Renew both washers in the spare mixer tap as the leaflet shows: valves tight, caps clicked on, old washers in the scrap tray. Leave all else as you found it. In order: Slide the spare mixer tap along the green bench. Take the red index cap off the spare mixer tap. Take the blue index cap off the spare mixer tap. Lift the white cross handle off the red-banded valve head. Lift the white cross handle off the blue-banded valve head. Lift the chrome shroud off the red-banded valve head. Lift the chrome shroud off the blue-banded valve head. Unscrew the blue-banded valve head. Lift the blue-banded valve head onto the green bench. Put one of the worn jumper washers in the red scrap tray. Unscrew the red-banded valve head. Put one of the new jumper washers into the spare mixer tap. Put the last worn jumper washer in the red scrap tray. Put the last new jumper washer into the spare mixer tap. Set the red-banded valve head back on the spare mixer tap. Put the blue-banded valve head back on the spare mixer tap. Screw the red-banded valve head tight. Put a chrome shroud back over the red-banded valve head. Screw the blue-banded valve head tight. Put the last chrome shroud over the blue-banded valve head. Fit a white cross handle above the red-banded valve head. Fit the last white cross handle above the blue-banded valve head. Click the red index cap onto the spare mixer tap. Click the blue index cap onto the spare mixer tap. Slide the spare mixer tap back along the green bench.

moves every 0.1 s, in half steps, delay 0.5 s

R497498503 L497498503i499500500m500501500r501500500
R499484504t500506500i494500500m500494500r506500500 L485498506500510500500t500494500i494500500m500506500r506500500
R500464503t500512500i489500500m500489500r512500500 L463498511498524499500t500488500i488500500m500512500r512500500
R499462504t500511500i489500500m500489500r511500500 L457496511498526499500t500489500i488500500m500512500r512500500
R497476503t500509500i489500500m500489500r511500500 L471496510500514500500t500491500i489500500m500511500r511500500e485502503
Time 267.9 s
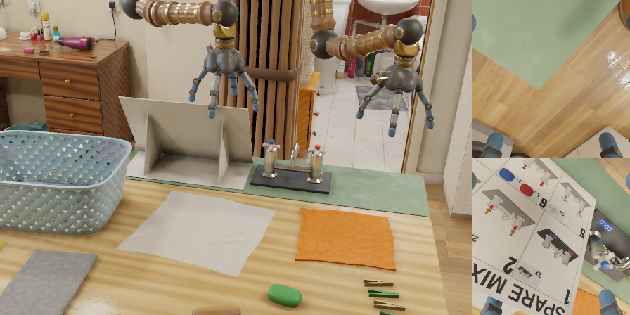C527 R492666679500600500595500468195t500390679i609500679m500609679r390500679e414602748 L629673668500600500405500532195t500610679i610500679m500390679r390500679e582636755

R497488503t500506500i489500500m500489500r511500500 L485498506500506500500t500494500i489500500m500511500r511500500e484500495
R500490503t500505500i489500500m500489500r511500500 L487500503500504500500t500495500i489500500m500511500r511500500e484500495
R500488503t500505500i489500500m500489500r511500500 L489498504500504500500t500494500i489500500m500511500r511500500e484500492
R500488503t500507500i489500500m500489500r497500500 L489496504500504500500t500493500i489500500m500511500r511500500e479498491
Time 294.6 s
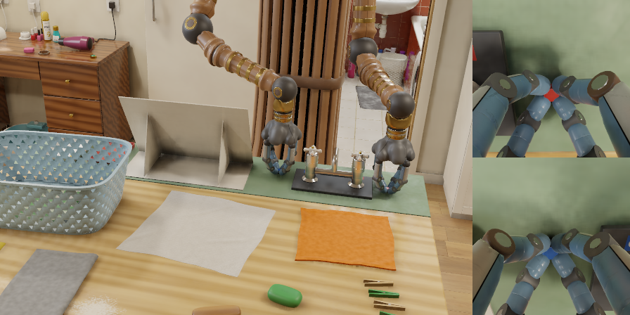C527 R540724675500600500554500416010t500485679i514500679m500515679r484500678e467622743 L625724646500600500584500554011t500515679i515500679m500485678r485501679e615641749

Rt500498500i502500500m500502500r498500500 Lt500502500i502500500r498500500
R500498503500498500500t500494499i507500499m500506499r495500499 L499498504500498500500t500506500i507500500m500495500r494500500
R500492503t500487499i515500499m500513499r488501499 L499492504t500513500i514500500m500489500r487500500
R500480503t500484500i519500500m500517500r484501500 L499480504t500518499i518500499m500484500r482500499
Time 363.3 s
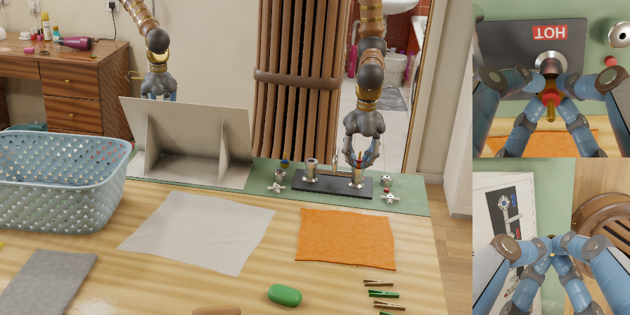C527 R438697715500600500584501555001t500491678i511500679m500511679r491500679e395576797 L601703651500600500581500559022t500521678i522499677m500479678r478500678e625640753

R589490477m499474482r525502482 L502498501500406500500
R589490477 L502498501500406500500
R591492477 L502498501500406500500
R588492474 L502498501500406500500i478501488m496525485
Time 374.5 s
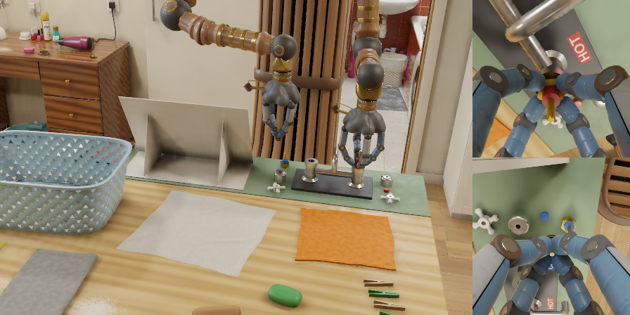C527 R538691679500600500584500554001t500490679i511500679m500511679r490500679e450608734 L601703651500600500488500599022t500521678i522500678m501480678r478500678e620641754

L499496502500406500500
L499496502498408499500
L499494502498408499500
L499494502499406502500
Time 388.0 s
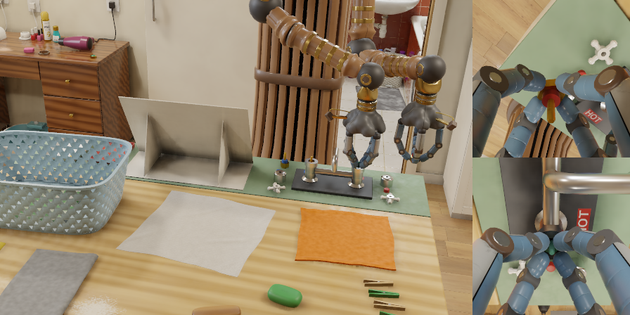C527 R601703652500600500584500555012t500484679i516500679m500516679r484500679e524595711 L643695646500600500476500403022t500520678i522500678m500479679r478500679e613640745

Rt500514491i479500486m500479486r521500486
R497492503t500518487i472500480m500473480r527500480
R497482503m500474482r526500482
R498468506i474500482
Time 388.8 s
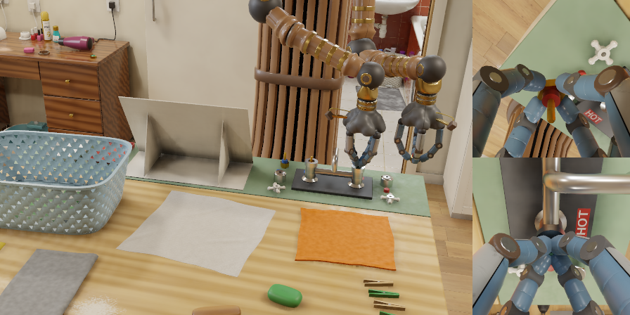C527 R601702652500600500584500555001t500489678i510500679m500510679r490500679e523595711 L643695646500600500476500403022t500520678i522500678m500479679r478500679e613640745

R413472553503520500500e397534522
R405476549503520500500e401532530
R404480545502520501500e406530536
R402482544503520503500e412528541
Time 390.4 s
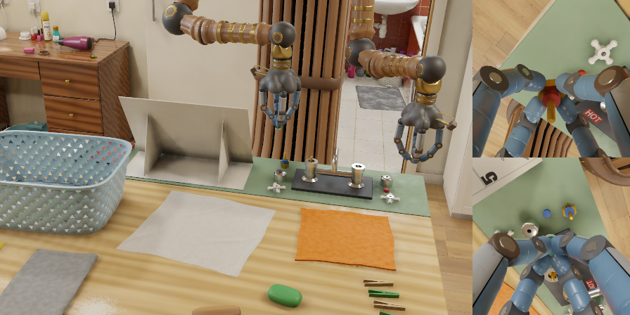C527 R535681682501600499600499508001t500489678i510500679m500510679r490500679e451614740 L643695646500600500476500403022t500520678i522500678m500479679r478500679e613640745

R397498534503520503500
R397500534502520501500
R397500532502520501500
R398500530502520501500
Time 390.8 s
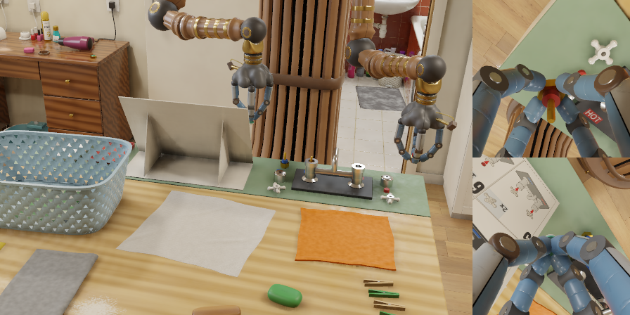C527 R512680688501600499600499491001t500489678i510500679m500510679r490500679e436614757 L643695646500600500476500403022t500520678i522500678m500479679r478500679e613640745

R399502531502520501500
R398502530502522501500
R398504530502522501500
R399504529500520500500
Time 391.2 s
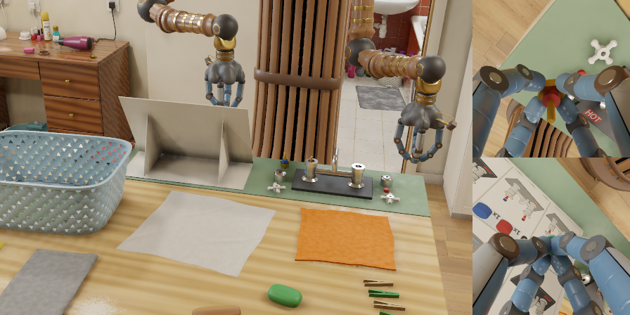C527 R490680695501600499597499476001t500489678i510500679m500510679r490500679e424611774 L643695646500600500476500403022t500520678i522500678m500479679r478500679e613640745

R399506529500520500500i474499482m501475483
R398508527502520501500
R400510527502520501500
R400512524502520501500
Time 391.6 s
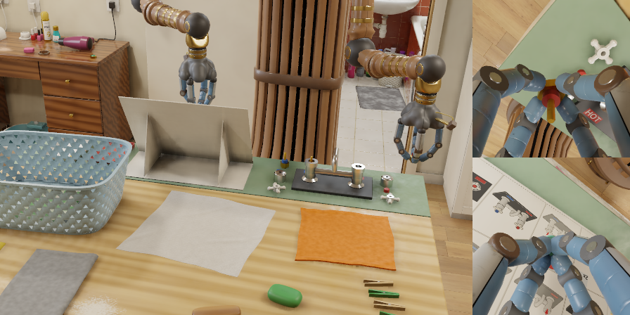C527 R467680701500600500592500461001t500489678i510500679m500510679r490500679e416607790 L643695646500600500476500403022t500520678i522500678m500479679r478500679e613640745

R401516523499520502500
R401520523499520502500
R401522523499520502500
R404528520500520500500
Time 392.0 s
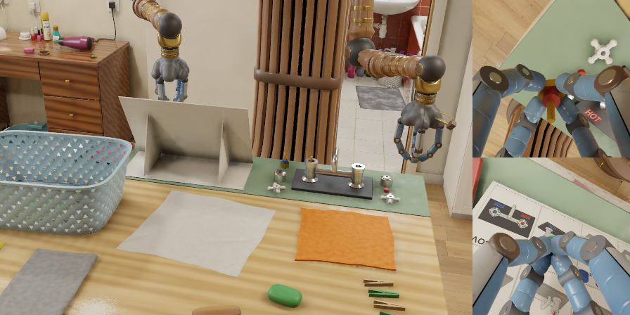C527 R444682707500600500585500447001t500489678i510500679m500510679r490500679e412602804 L643695646500600500476500403022t500520678i522500678m500479679r478500679e613640745

R406534516502520501500
R409544511500520503500
R417552507499520502500
R435558501499520502500
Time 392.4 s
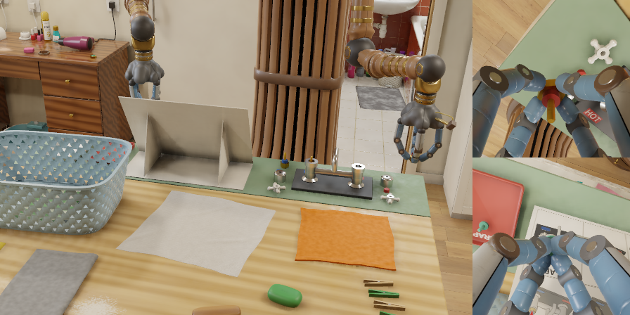C527 R421687711500600500576500435001t500489678i510500679m500510679r490500679e410599813 L643695646500600500476500403022t500520678i522500678m500479679r478500679e613640744

R454562493497518503500
R476556491499512504500
R491544492500508503500
R501524496
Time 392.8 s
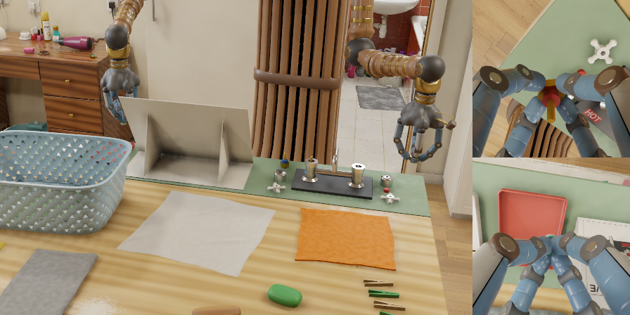C527 R400696714501600501565500424001t500489678i510500679m500510679r490500679e411599815 L643695646500600500476500403022t500520678i522500678m500479679r478500679e613640744

hold
hold
Lm494525485r526495484
R503498500
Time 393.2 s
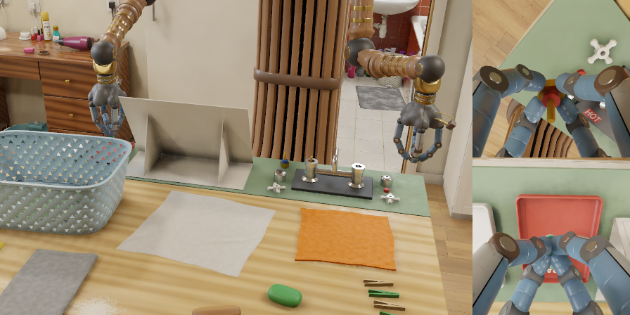C527 R391709713501600501555500417001t500489678i510500679m500510679r490500679e413603809 L642695646500600500476500403022t500520678i522500678m500479679r478500679e613640745

hold
R504498498
R505498497
hold
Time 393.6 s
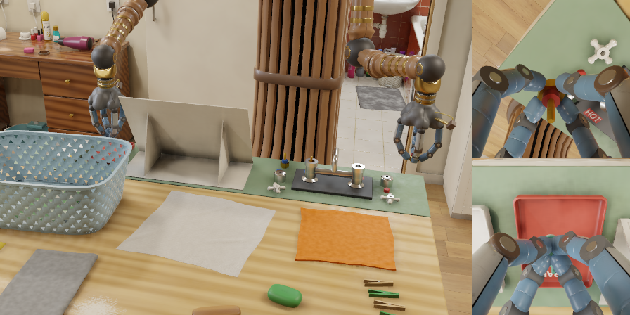C527 R391711712500600500555500416001t500489678i510500679m500510679r490500679e414604807 L643695646500600500476500403022t500520678i522500678m500479679r478500679e613640745

hold
hold
R503512503
R502526501
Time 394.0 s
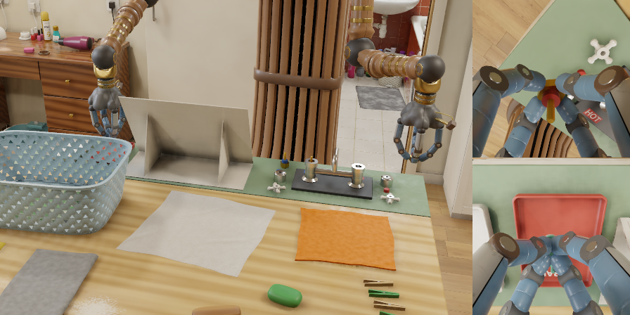C527 R391711712500600500555500416001t500489678i510500679m500510679r490500679e414605807 L642695646500600500476500403022t500520678i522500678m500479679r478500678e613640745

R503530500
R502526501
R503518503
R503508503
hold
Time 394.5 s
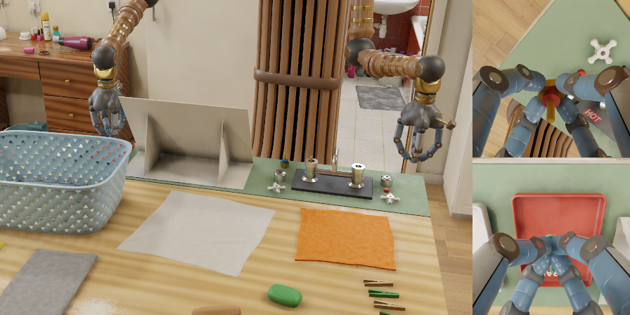C527 R391712712500600500555500416001t500489678i510500679m500510679r490500679e415605806 L643695646500600500476500403022t500520678i522500678m500479679r478500678e613640745

hold
hold
hold
hold
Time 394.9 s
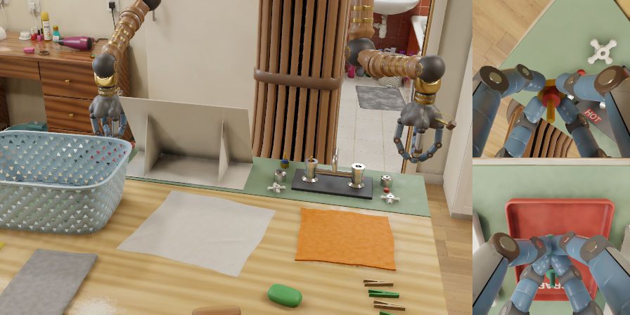C527 R391719712500600501555500416001t500489678i510500679m500510679r490500679e416607804 L642695646500600500476500403022t500520678i522500678m500479679r478500678e613640745

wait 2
R502498504t500509495i486500491m500487492r513500492
R502498504500498500500t500501500i499500500m500499500r501500500
Rt500499500i501500500m500501500r499500500
R503496500500498500500t500499500i501500500m500501500r499500500
R503498500t500498499i502500499m500502499r498500499
R502496501499498502500t500498499i502500499m500502499r498500499
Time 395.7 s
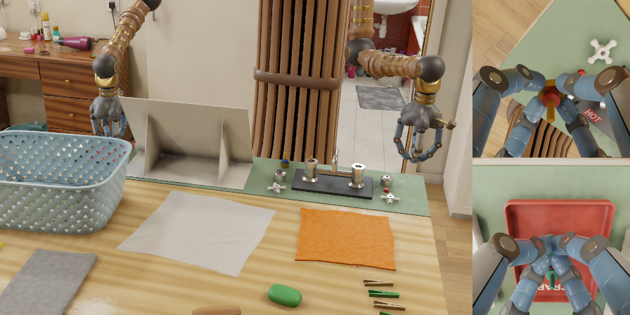C527 R391719712500600500555500416001t500489678i510500679m500510679r490500679e417607804 L643695646500600500476500403022t500520678i522500678m500479679r478500678e613640745

R502488501t500491499i510500499m500510499r490500499
R502478501t500486500i514500500m500515500r486500500
R496462499i514500501r486500501
R487450494t500493501i509500501m500509501
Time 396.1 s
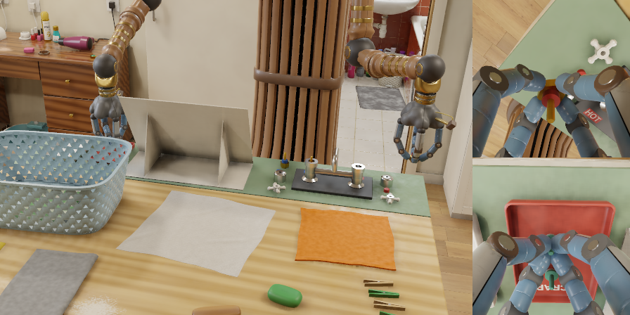C527 R391719712500600501556500417005t500487679i513500680m500512679r488500679e416607804 L643695646500600500476500403022t500520678i522500678m500479679r478500678e613640745

R461454481
R437466464i501500500e469468446
R419478454501502498500e468466425 Li477500487r526497484
R414490450e477470414
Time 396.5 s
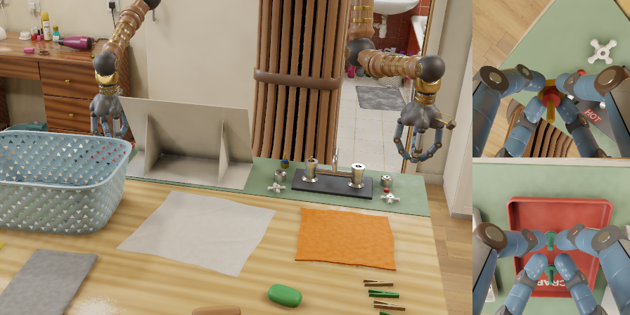C527 R391716712499600500556500417026t500476678i522500678m500522678r478500678e416607806 L643695646500600500476500403022t500520678i522500678m500479679r478500678e613640745

R419500454e487474412
R431506461499502502500e496478414
R451514475
R470520486
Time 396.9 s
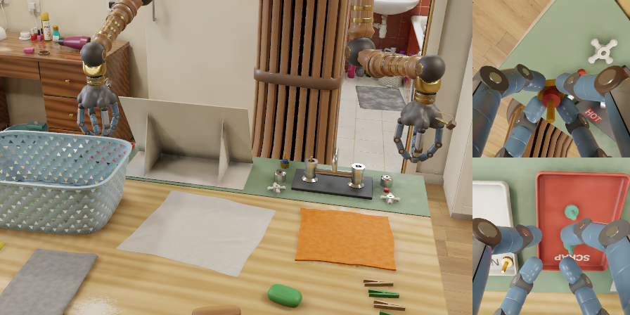C527 R380707706500600500556500417037t500472679i528500679m500528679r472500679e411601801 L643695646500600500476500403022t500520678i522500678m500479679r478500678e613640745

R488514495
hold
hold
hold
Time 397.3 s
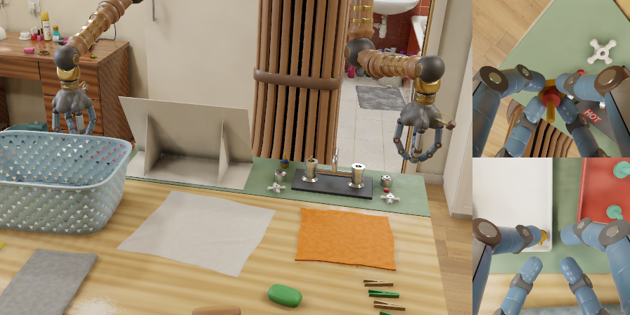C527 R363708696501600501555500416037t500472679i528500679m500528679r471500679e408595782 L642695646500600500476500403022t500520678i522500678m500479679r478500678e613640745

hold
R501510498t500505500i494500500m500495500r506500500
R501522498
R503528500t500505500i494500500m500495500r506500500
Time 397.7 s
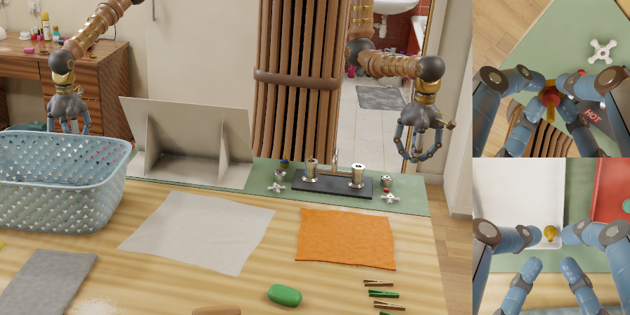C527 R360711694501600500555500416037t500472679i528500679m500528679r471500679e409595775 L643695646500600500476500403022t500520678i522500678m500479679r478500678e613640745

R500526503t500505500i494500500m500494500r506500500
R502518501499500502500t500505500i494500500m500495500r506500500
R503508503t500505500i494500500m500494500r506500500
R503502503t500506499i493500499m500494499r507500499
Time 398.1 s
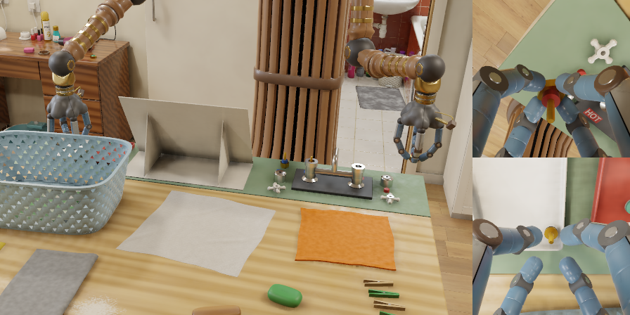C527 R360713694500600500555500416032t500474679i526500679m500526679r474500680e409595774 L643695646500600500476500403022t500520678i522500678m500479679r478500678e613640745

Rt500505500i493500499m500494500r507500499
R502496501500498500500t500505500i494500500m500494500r507500500
Rt500504500i494500500m500495500r506500500
Rt500505500i494500500m500494500r506500500
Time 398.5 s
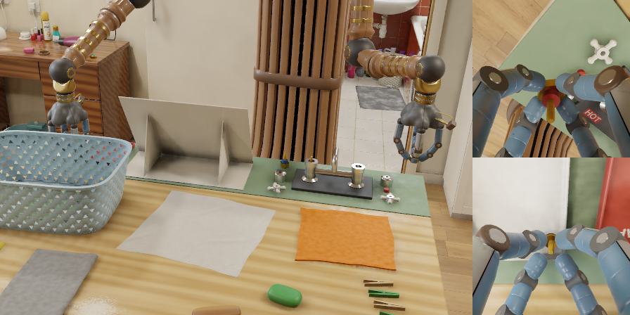C527 R360719694500600500555500416020t500481679i519500680m500520679r481500680e412597769 L642695646500600500476500403022t500520678i522500678m500479679r478500678e613640745

R504498501t500506500i499500499m500493499r502500499
Rt500507499m500498499
Rt500505496i489500494m500491494r511501494
R503498503t500511492i479500488m500481488r521501488
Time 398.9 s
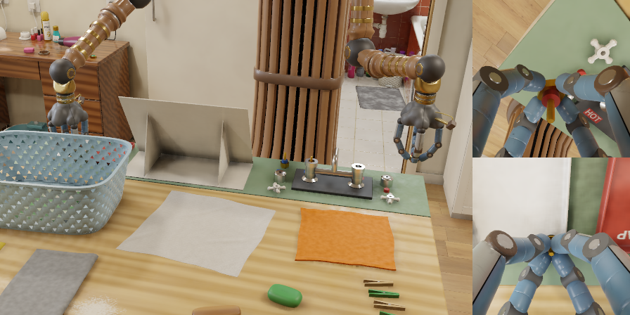C527 R360719694500600500556500417008t500486679i513500680m500514680r487500680e413597769 L642695646500600500476500403022t500520678i522500678m500479679r478500678e613640745

R503492503t500517488i471500482m500472481r529500481
R503482503t500518488i470501480m500471480r530500480 Li477501487r526495484
R503464505
R508448509i471501481r529501480
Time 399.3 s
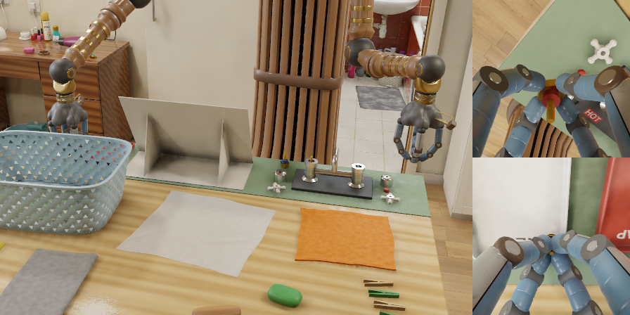C527 R360719694500600500555500417003t500490681i513500680m500513681r488500680e412597769 L643695646500600500476500403022t500520678i522500678m500479679r478500678e613640745

R516434521t500517489e475484562
R527426533i471502481e474484579
R546422538e482490586
R566422536e491494580
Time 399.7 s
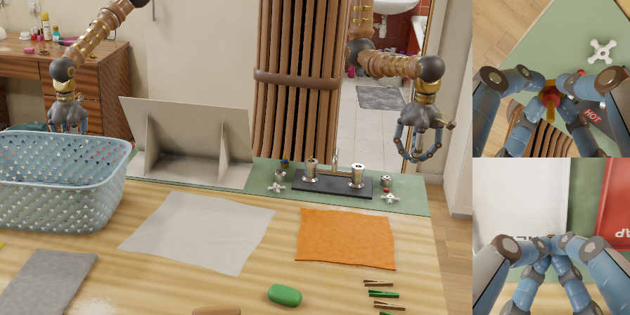C527 R360717694500600500556500417001t500490678i510499680m500511679r490499680e412597770 L642695646500600500476500403022t500520678i522500678m500479679r478500678e613640745

R582426529e497496570
R596436522e504502555
R605446517e509506543
R610454510e510510529
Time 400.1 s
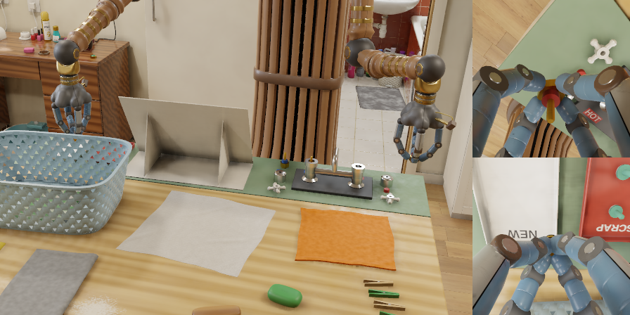C527 R364702699499600500555500417001t500491678i510499680m500511679r490500680e406595786 L642695646500600500476500403022t500520678i522500678m500479679r478500678e613640745

R614464506e512514517
R614470503e514516509
R618474501e516518500
R619478497501500498500e516522490
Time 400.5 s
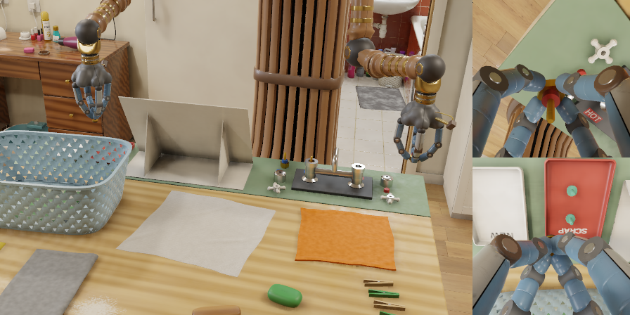C527 R383687705499600499555500417001t500491678i510499680m500511679r490500680e406594804 L643695646500600500476500403022t500520678i522500678m500479679r478500678e613640745

R620482492
R620486492
R618488491
R620492489
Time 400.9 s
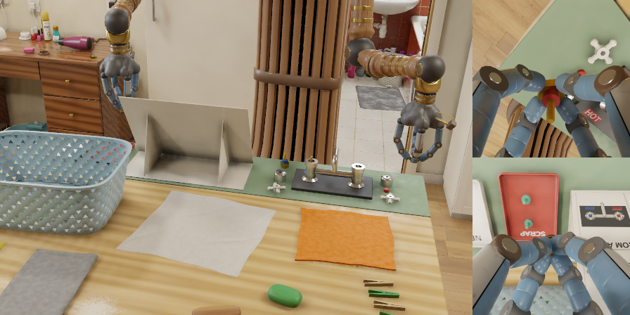C527 R407679707499600499555500417001t500491678i510499680m500511679r490500680e409597811 L643695646500600500476500403022t500520678i522500678m500479679r478500678e613640744

R618492488
R617494487
R616496484
R618498483
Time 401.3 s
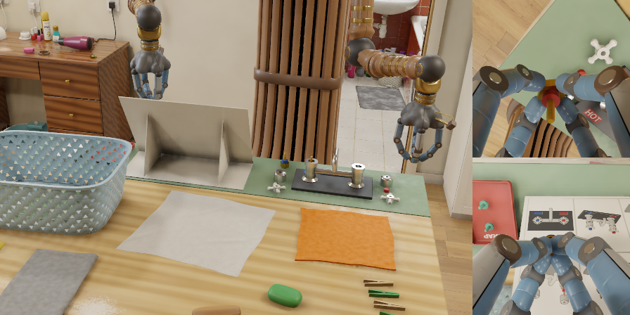C527 R433676705499600499555500417001t500491678i510499680m500511679r490500680e413603809 L643695646500600500476500403022t500520678i522500678m500479679r478500678e613640745

R618502483t500516489i471503480m501471480r529502480
R618502483
R616502481
R615504480
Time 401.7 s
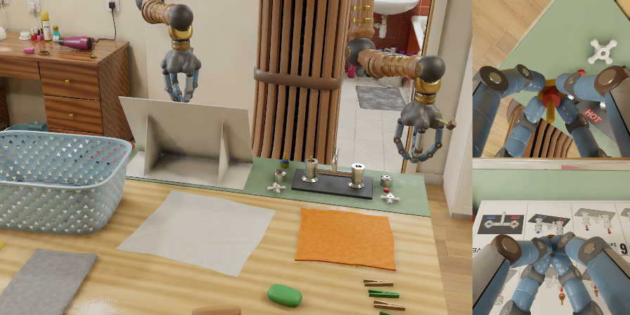C527 R459674702500600500555500417001t500491678i510499680m500511679r490500680e419610800 L643695646500600500476500403022t500520678i522500678m500479679r478500678e613640745

R613506479498502499500
R613508479
R611506478
R606508478
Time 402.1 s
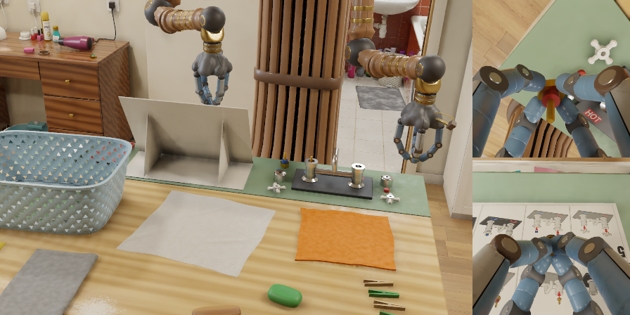C527 R485675698500600500555500417001t500491678i510500680m500511679r490500680e429618787 L643695646500600500476500403022t500520678i522500678m500479679r478500678e613640745

R599508477
R590508478e573516459
R585508479e567512462
R582510479e541492443
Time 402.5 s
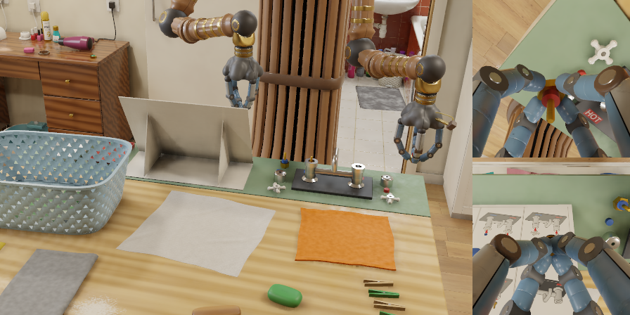C527 R510676693500600500555500416001t500491678i510500680m500511679r490500680e443625774 L643695646500600500476500403022t500520678i522500678m500479679r478500678e613640745

R581510476e513468415 Lm494526484r526496484
R584510473e502448393
R588510469e513440386
R592512467e532438392
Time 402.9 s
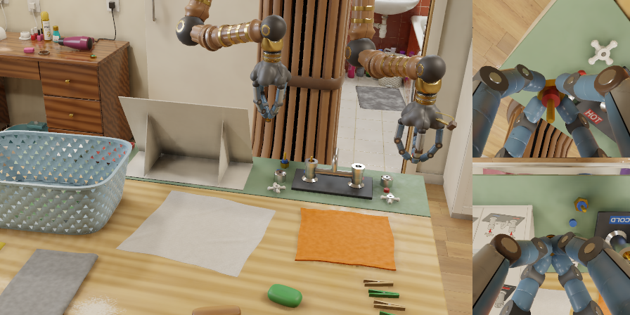C527 R532678688500600501555501416001t500491678i510500680m500511679r490500680e460629763 L643695646500600500476500403022t500520678i522500678m500479679r478500678e613640745

R596512465e554448409
R599514462e575462430
R601516456t500515491i471504480r529503481e590470444
R599518452e597468451
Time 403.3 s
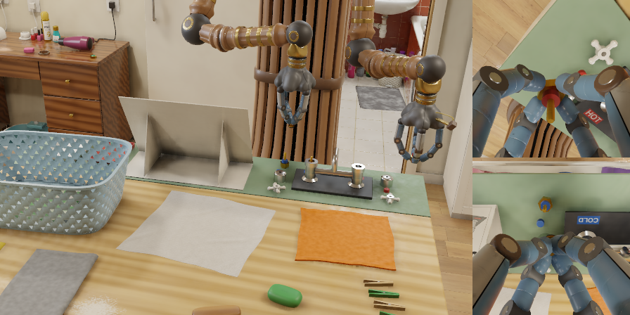C527 R551681683499600500555501416001t500491678i510500680m500511679r490500680e466623745 L643695646500600500476500403022t500520678i522500678m500479679r478500678e613640745

R597520445e602462454
R592522438e609462462
R574522434e606466475
R555522436e592466482
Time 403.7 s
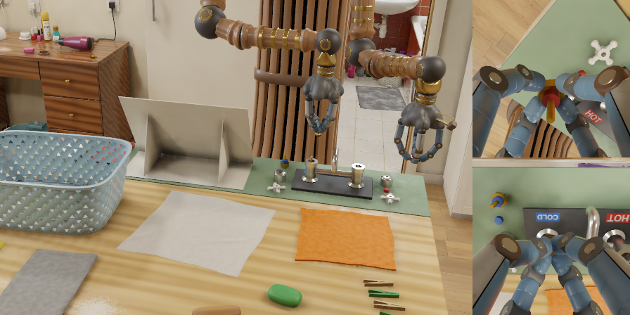C527 R573685675498600501555502416001t500491678i510500680m500511679r490500680e479612725 L643695646500600500476500403022t500520678i522500678m500479679r478500678e613640745

R531518443
R511510452495502496500
R498502470
R496498489497500497500
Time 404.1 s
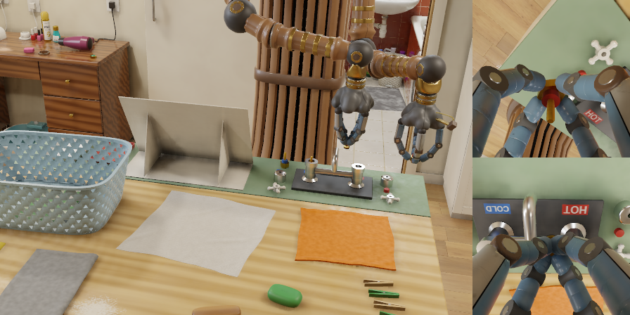C527 R595691663499600501555502416001t500491678i510500680m500511679r490500680e504604715 L643695646500600500476500403022t500520678i522500678m500479679r478500678e613640745

hold
hold
hold
hold
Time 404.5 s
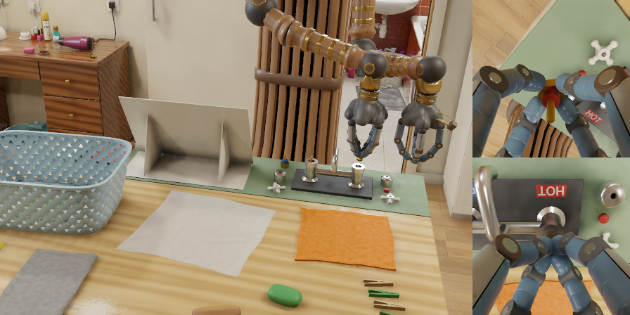C527 R602695652499600501554501416001t500491678i510500680m500511679r490500680e520597712 L643695646500600500476500403022t500520678i522500678m500479679r478500678e613640745

R496498502
R493498502
hold
hold
Ri471505480r529502480
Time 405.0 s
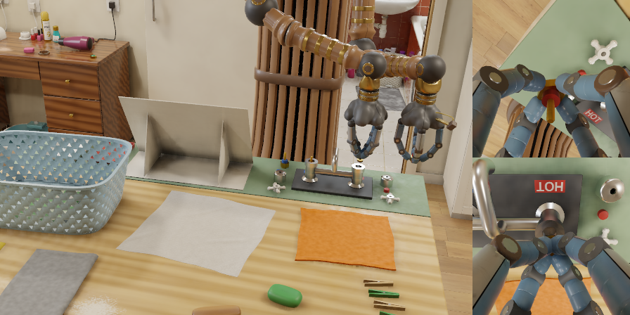C527 R601695651500600500554500416001t500491678i510500680m500511679r490500680e520597712 L643695646500600500476500403022t500520678i522500678m500479679r478500678e613640745

hold
R499502504
R498514506
R498520506
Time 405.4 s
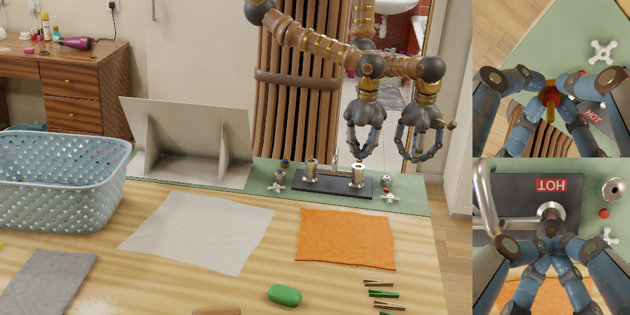C527 R601695651500600500554500416001t500491678i510500680m500511679r490500680e520597712 L643695646500600500476500403022t500520678i522500678m500479679r478500678e613640745

R497514503
R499508502
R497508503
R499508504
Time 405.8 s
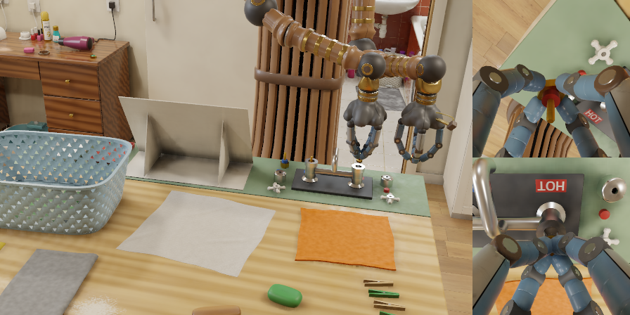C527 R601696651500600500554500416001t500491678i510500680m500511679r490500680e520597712 L643695646500600500476500403022t500520678i522500678m500479679r478500678e613640745

hold
hold
hold
Rt500514491m501470479r530503479
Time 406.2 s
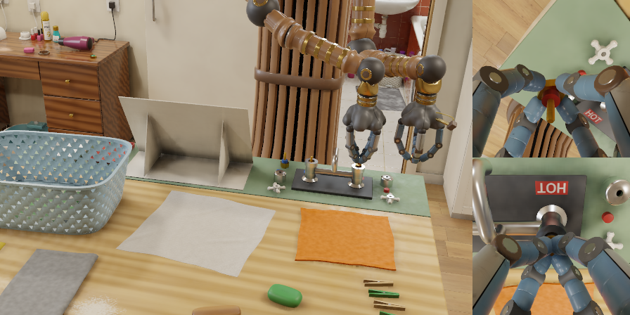C527 R601700651500600500554500416001t500491678i510500680m500511679r490500680e522598713 L643695646500600500476500403022t500520678i522500678m500479679r478500678e613640745

hold
hold
R499496504
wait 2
R497506503
R497512503
R499510504
R499504504
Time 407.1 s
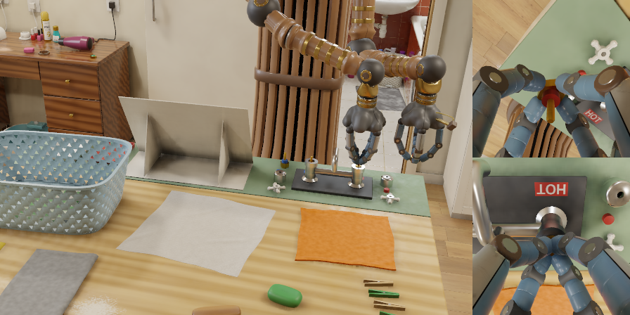C527 R601701652500600500554500416001t500491678i510500680m500511679r490500680e522598713 L643695646500600500476500403022t500520678i522500678m500479679r478500678e613640745

R497502503
hold
hold
Rt500507496i484503491m501484491r516502491
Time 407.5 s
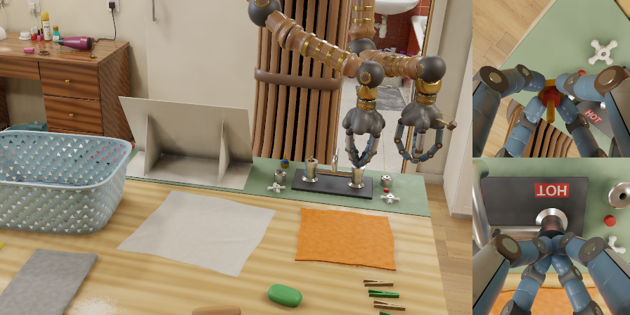C527 R601703652500600500554500416001t500491678i510500680m500511679r490500680e523598714 L643695646500600500476500403022t500520678i522500678m500479679r478500678e613640745

R497500503500498500500t500499500i499500500m500499500r501500500
Ri501500500m500501500r499500500
R497500503t500499500i502500500m500501500r498500500
R497500503500498500500t500498499i502500499m500501499r498500499
Rt500497499i502500499m500502499r497500499
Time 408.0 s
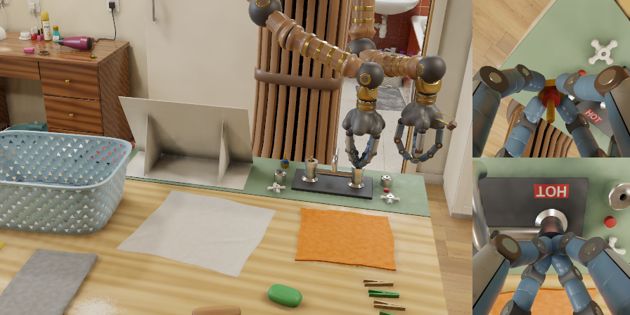C527 R601703652500600500554500416001t500491678i510500680m500511679r490500680e524598714 L643695646500600500476500403022t500520678i522500678m500479679r478500678e613640745

R497492503t500491500i509500499m500508499r490500499
R496478505499498502500t500487500i516500498m500515498r483500498
R492462506499494502500t500483500i518500499m500517499r482500499
R486454511500488500500t500482500i518500500m500518500r482500500 L495496503
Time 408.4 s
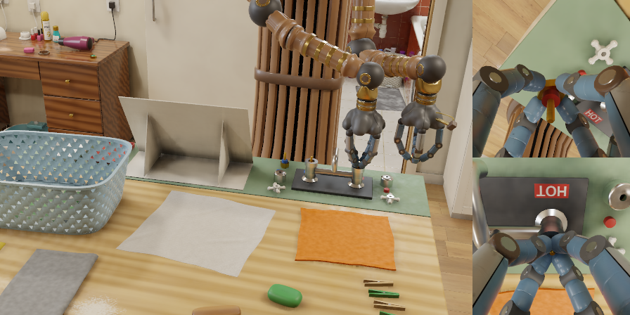C527 R601703652500600500555500417005t500488679i512500680m500514680r488500680e524598714 L643695646500600500476500403022t500520678i522500678m500479679r478500678e613640745

R462462528501472498500t500485501i515500501m500515501r485500501e434508492 L475494505
R436474543500458500500e408520502 L451492509500502500500
R419486552502450501500e399528513 L427490513500504500500
R413494558503446500500e401528520 L414488517500504500500
